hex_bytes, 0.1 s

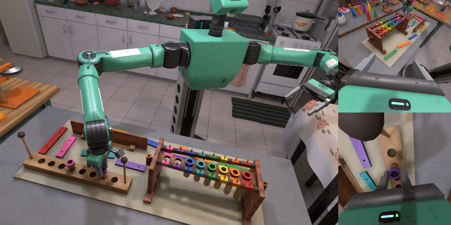R -200 716 536, 0 100 1, -22 1 -98, 33. L 601 453 733, -76 59 -29, -36 0 93, 110. Base. Camera 811, 6 60 80, 100 -10 0

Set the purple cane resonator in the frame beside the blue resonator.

7FD7FD7677FB8177FFC1B800800800800800800000800800800
